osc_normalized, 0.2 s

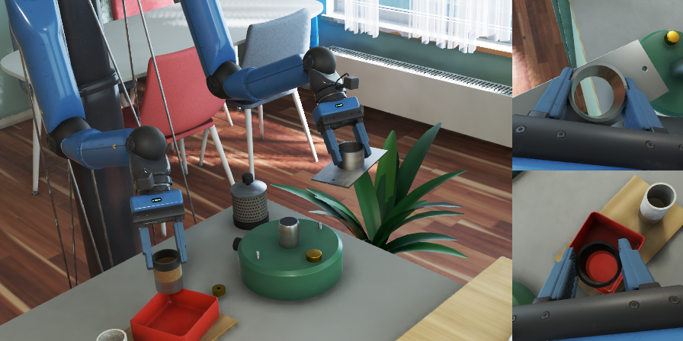R 581 -311 147, 56 -35 -75, -53 -85 0, 51. L 627 172 187, 62 -28 -73, -42 -91 0, 59. Base. Camera 1571 -999 912, -65 61 -45, 71 70 -7

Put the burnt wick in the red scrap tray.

[0.126, -0.079, -0.161, 0.000, 0.000, 0.000, 0.13, 0.000, 0.000, 0.000, 0.000, 0.000, 0.000, -0.04, 0.000, 0.000, 0.000]
